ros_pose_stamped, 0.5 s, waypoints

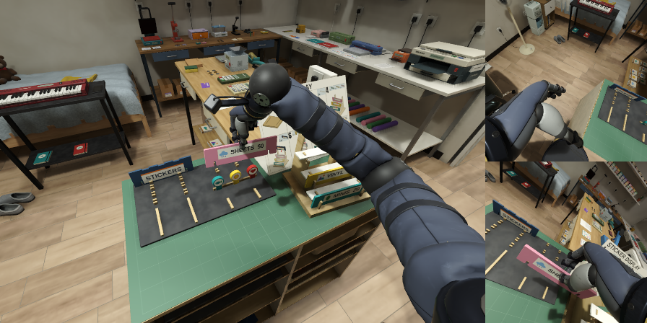R 570 -182 230, 0 0 -100, 100 3 0, 1, tips 15 38 124, 24 54 125, 6 54 126, -10 42 56, -22 42 51. L 376 333 361, 24 -58 -77, -59 -72 36, 96, tips 15 12 123, 21 -106 124, 4 -106 125, -13 -107 122, -28 -104 102. Base. Head -20 41. Camera 130 -28 573, 71 -25 -66, -34 -94 0
right_pose: {position: {x: 0.5699, y: -0.1818, z: 0.2296}, orientation: {x: 0.697, y: 0.717, z: 0.001, w: 0.002}}
right_gripper: {position: 0.0013}
right_thumb: {thumb_x: 0.0148, thumb_y: 0.0378, thumb_z: 0.1240}
right_index: {index_x: 0.0238, index_y: 0.0543, index_z: 0.1252}
right_middle: {middle_x: 0.0059, middle_y: 0.0540, middle_z: 0.1256}
right_ring: {ring_x: -0.0101, ring_y: 0.0422, ring_z: 0.0561}
right_little: {little_x: -0.0220, little_y: 0.0420, little_z: 0.0510}
left_pose: {position: {x: 0.3756, y: 0.3331, z: 0.3612}, orientation: {x: 0.904, y: -0.264, z: 0.211, w: 0.262}}
left_gripper: {position: 0.0960}
left_thumb: {thumb_x: 0.0150, thumb_y: 0.0120, thumb_z: 0.1231}
left_index: {index_x: 0.0211, index_y: -0.1057, index_z: 0.1242}
left_middle: {middle_x: 0.0040, middle_y: -0.1062, middle_z: 0.1253}
left_ring: {ring_x: -0.0126, ring_y: -0.1069, ring_z: 0.1215}
left_little: {little_x: -0.0281, little_y: -0.1044, little_z: 0.1022}
base: {forward: 0.0000, left: 0.0000, turn_left: 0.000}
head: {pan: -0.345, tilt: 0.720}

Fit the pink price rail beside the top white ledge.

right_pose: {position: {x: 0.5240, y: -0.3737, z: 0.2208}, orientation: {x: 0.707, y: 0.707, z: -0.003, w: 0.000}}
right_gripper: {position: 0.0000}
right_thumb: {thumb_x: 0.0159, thumb_y: 0.0519, thumb_z: 0.1190}
right_index: {index_x: 0.0223, index_y: 0.0475, index_z: 0.1225}
right_middle: {middle_x: 0.0053, middle_y: 0.0475, middle_z: 0.1226}
right_ring: {ring_x: -0.0106, ring_y: 0.0417, ring_z: 0.0567}
right_little: {little_x: -0.0216, little_y: 0.0420, little_z: 0.0509}
left_pose: {position: {x: 0.3755, y: 0.3332, z: 0.3612}, orientation: {x: 0.904, y: -0.264, z: 0.211, w: 0.261}}
